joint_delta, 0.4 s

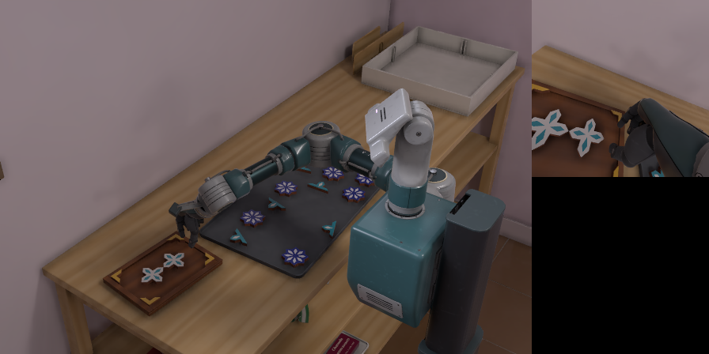R joints 86 14 -93 90 48 -86 101, 607 73 904, 5 11 -99, 94 -35 1, 18, tips 15 23 124, 15 70 125, 6 43 75, -10 40 66, -22 40 59. Torso joints 641. Base. Camera -396 1088 2091, 48 -66 -58, -81 -59 0

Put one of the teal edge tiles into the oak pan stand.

R504624484661507398560501t500500500i500501500m500500500r500500500l500500500
